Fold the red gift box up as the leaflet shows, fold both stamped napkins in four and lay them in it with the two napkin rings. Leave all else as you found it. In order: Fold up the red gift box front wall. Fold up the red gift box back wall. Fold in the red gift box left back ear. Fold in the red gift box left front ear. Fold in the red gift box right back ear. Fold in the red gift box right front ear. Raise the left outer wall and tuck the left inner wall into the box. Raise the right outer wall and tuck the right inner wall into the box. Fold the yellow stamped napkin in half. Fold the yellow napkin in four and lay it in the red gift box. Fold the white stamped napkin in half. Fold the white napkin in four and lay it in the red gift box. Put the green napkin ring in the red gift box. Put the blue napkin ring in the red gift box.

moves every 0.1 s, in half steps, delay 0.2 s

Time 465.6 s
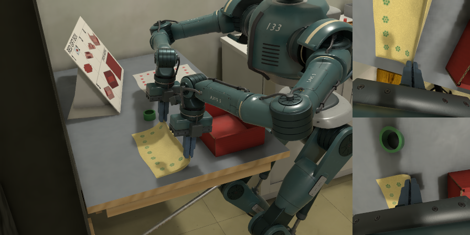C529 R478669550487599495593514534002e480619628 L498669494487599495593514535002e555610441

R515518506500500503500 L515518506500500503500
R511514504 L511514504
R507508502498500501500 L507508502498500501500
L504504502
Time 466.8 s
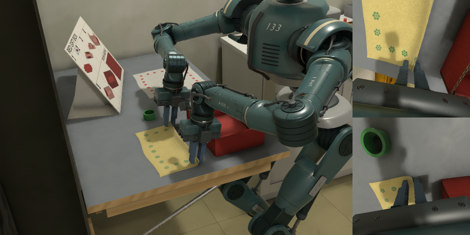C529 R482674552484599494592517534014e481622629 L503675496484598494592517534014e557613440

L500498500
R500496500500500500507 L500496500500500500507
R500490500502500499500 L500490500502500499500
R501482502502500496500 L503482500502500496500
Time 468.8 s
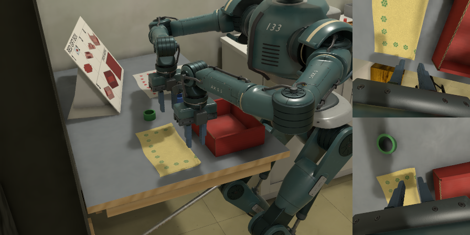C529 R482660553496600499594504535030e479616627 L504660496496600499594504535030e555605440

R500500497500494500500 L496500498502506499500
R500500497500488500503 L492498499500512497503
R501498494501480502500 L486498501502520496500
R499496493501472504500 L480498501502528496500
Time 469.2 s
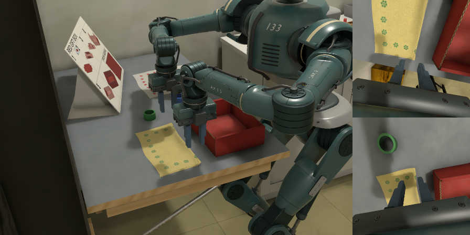C529 R482660552496600499592504539033e479616626 L503660496497600499595503531030e555605441

R499496493501468504500 L477498500503532497500
R499496493501466504500 L476496499505534496500
R501496492501464504500 L476496499503536495500
R500496490503464503503 L474496500502536496503
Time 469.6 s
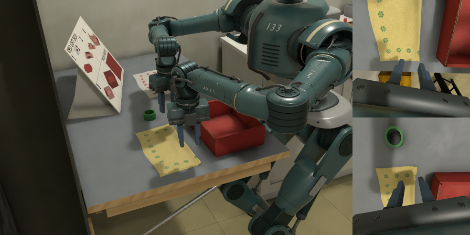C529 R482659551494600499581506559033e478615625 L498660496500600502600499509033e552605442

R500496490503464503500 L476496502502536496500
R501498489501464504500 L476498499505536496500
R503498487501464504500 L476498499505536496500
R503498485501466504503 L474496500503536495503e478490518
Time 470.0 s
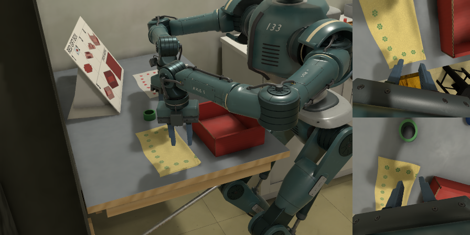C529 R482658549492600498564507576036e478614623 L494659496504600503599496485036e548606445

R502498483501466504500 L471496503502534496500
R503500485503464503500 L471498505503534497500
R505500483503464503500 L475500510505536496500
R505502481502466506503 L476504515505536496503
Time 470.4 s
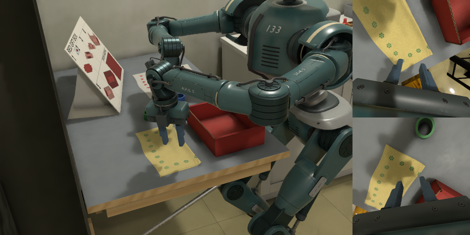C529 R483658545489599497538507592039e477613620 L487658496509599504590493456039e543605450

R505506478502466506500 L474508521506536498500
R507508471503464507500 L476510527506536498500
R509510464503464507500 L474512531506534498500
R511510460503466507500 L472512535509534498500
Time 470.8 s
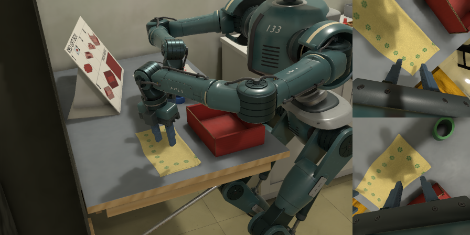C529 R484659540486599496512506599042e477613615 L481660500514599505574493433042e537606457

R511512460503466507500 L472512535509536498500
R513512459503466507503 L472512535507536499503
R513514456504466505500 L471514537507534499500e472500548
R513516456504466505500 L472516535507532499500
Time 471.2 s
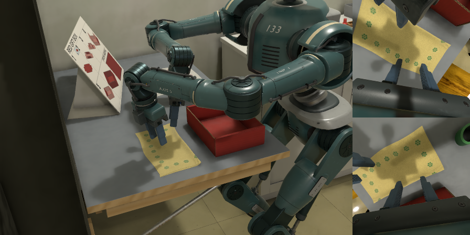C529 R487661532482598495489504599043e477613608 L476662507517598507557496418042e532608463

R510522468502472506500 L477522526504526499500
R506528482501482504500 L485528517504518499500
R501526492 L492526506503510500500
R500520497500498500500 L498520501
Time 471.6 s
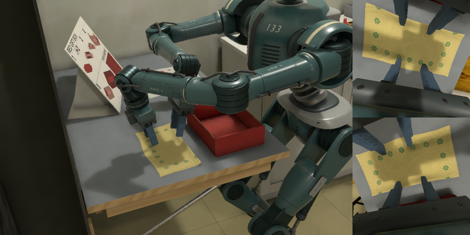C529 R489666524480598493466500594045e478614599 L470667514520598508536500407045e526610475

R500510500 L500512500
R500504500
hold
hold
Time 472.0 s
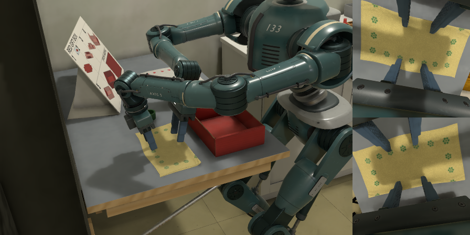C529 R489669524480598493465500594045e478615599 L470670514520598508535500406045e526612476

R497506500 L499506496
R493514498 L497514493
R495520497 L498520494
R499522498 L499520498
R500518500 L500518500
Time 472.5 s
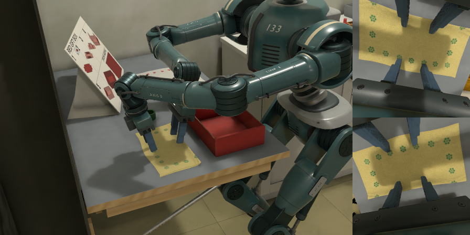C529 R488671523480598493465500594045e478616599 L470671513520598508535500406045e526612476

R500514500 L500516500
R500510500 L500512500
R500508500 L500508500
hold
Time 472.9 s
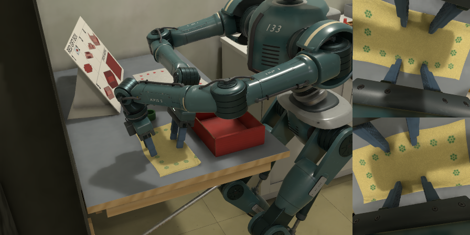C529 R488675523480598493465500594045e479618599 L470675513520598508535500406045e526615476

R500504500
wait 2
R500504500500500500496 L500504500500500500496
hold
L501504502500500500496
R500504500500500500496 L501504502500500500496
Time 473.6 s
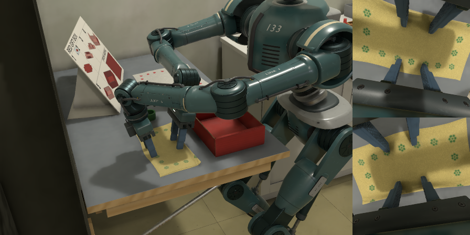C529 R488675523479598492465500594041e479618599 L470675513520598507535500406041e526615476

hold
R500504500500500500496 L500504500502500499496
hold
R501504502502500499496 L500504500500500500496
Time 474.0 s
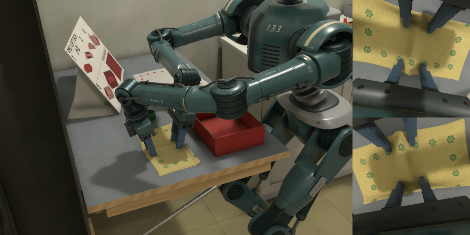C529 R488675523479598492465500594037e479618599 L470675513520598507535500406037e526615476

hold
R498504501500500500496 L500504500500500500496
hold
R500504500500500500496 L500504500502500499496
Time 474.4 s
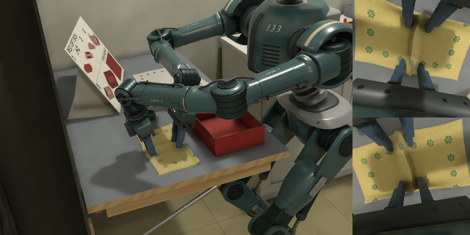C529 R488675523479598493465500594027e479618599 L470676513520598507535500406026e526615476

hold
R500504500500500500496 L501504502500500500496
hold
R500504503502500499496 L500504500500500500496
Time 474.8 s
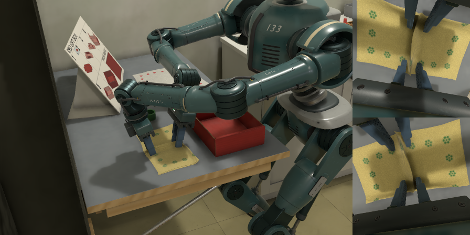C529 R488675523479598492465500594019e479618599 L470675513520598508535500406019e526615476

hold
R500504500500500500496 L500504500500500500496
hold
R500504500500500500497 L500504500500500500497
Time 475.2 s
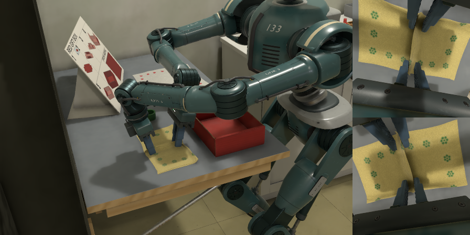C529 R488675523479598493465500594012e479618599 L470676513520598507535500406011e526615476

hold
R500504503502500499497 L500504500502500499497
hold
R500506500500498500497 L500504500500500500500
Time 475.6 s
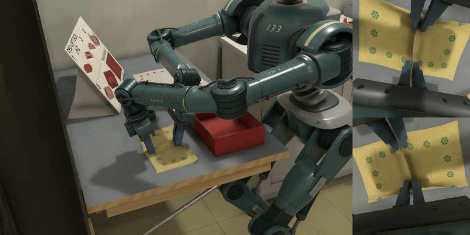C529 R488675523479597492466500594009e479618599 L470676513520598507535500406007e526615476

hold
hold
L500504500500500500506
hold
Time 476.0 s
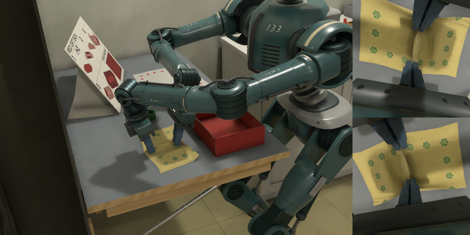C529 R488675523479597492465500594002e479618599 L470676513520598507535500406003e526615476

R501506502502500499506
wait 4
R501498502 L500498500
R501492502 L500490500
R500478500 L499474498
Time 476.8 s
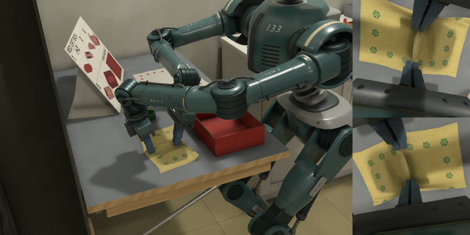C529 R488675523479598492465500594002e479618599 L470675513520598507535500406003e526615476

R500464500 L500462500
R500454500 L500456500
R500454500 L500454500e497468497
R500454500 L499452498e499470498
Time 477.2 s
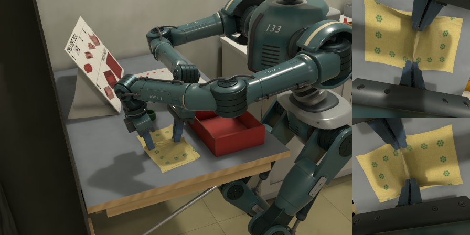C529 R488669523480598493465500594002e478614599 L470670513520598508535500406003e526612475

R502454499 L500452500e497474500
R500454500 L502454499
R500454500 L500454500
R500452503 L500450503
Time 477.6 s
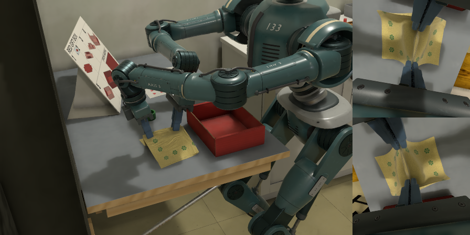C529 R488659523480598493465500594002e478609598 L470659513520598507535500406003e526606475

R502450506 L501452507
R504450512 L504452515
R507452518 L505452522
R507450525 L507450528
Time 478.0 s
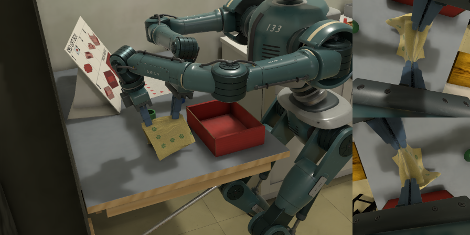C529 R488648524480598492465500594002e477603599 L470649514520598508535500406003e525601476

R508448529e499462521 L509448534
R508448532e500448531 L509446536
R508448532500502500500e501454530 L508448535
R510450531e504454527 L506452533e496464524
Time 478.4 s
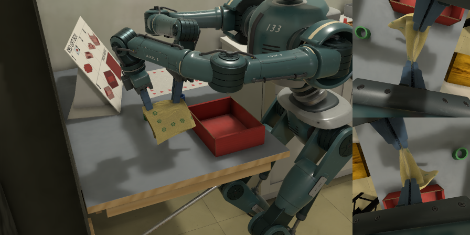C529 R490637530479598492465500593002e477595604 L472637521520598508535500406003e524595479

R507454528e506452526 L507456531e500458523
R506464521e506464521 L505466522e501468517
R504478512 L503478513
R501490504
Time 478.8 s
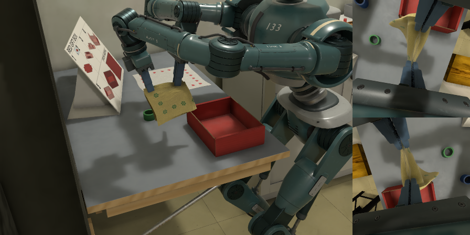C529 R492627536479597492465500594002e478586610 L473627528520598507535500406003e524587484

L501498502
R500500500
hold
hold
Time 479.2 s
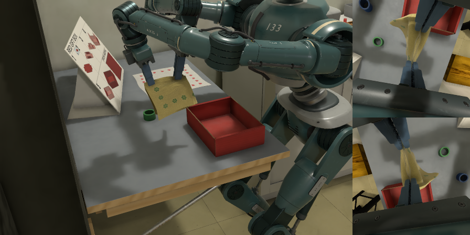C529 R492625537479598492465500594002e478585610 L473625529520598508535500406003e524587484

hold
hold
hold
hold
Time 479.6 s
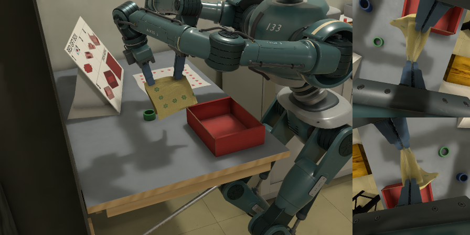C529 R492625537479598492465500594002e478585610 L473625529520598508535500406003e524587484

hold
B495500500
B484500500
B468500501
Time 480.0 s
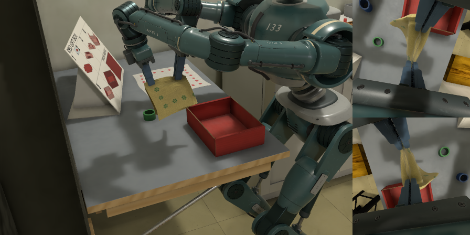C529 R492625537479598492465500594002e478585610 L473625529520598508535500406003e524587484

B455500501
B448500501
B448500500
B454500500
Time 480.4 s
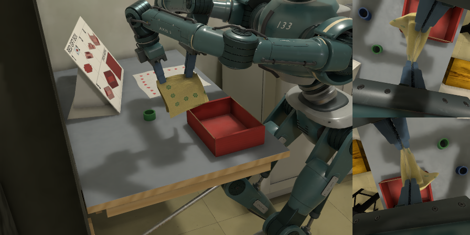C529 R506625543479598492465500594002e495585616 L487625534520598508535500406003e541587491

B467500500
B484500501
hold
hold
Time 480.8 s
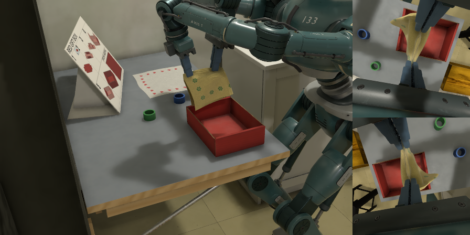C529 R523625549479597492465500594002e509585622 L504625541519598508535500406003e555587497

hold
hold
hold
hold
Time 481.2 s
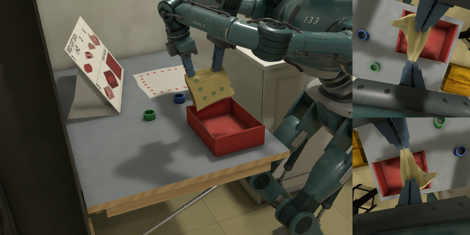C529 R522625549479598492465500594002e508585622 L504625540520598508536500407003e554587496

hold
hold
hold
hold
